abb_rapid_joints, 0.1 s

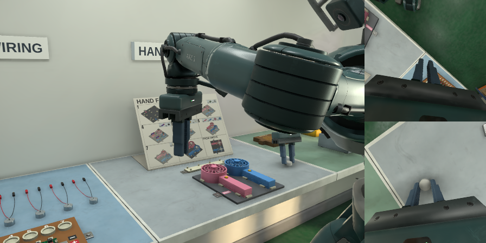R joints 92 94 -124 133 -98 68 -97, 220 -328 23, -17 17 -97, 70 71 0, 28. L joints 107 73 -93 117 100 -99 44, 380 328 233, 1 0 -100, 0 100 0, 12. Torso joints 384. Base. Camera 120 847 417, 44 -88 -21, -89 -45 1
T_ROB_R: MoveAbsJ [92.3,94.1,-124.4,133.0,-98.2,68.3,-97.4], vmax, fine, tool0;
T_ROB_R: g_MoveTo 27.9;
T_ROB_L: MoveAbsJ [106.8,73.4,-93.3,117.1,99.9,-98.9,44.2], vmax, fine, tool0;
T_ROB_L: g_MoveTo 11.6;
Set_torso [384.5];
Set_base [0.0,0.0,0.0];

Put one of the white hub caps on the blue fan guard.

T_ROB_R: MoveAbsJ [94.6,94.3,-120.0,135.2,-94.5,74.0,-98.7], vmax, fine, tool0;
T_ROB_R: g_MoveTo 24.3;
T_ROB_L: MoveAbsJ [106.8,73.4,-93.3,117.0,99.8,-98.9,44.1], vmax, fine, tool0;
Set_base [0.1,0.2,0.0];
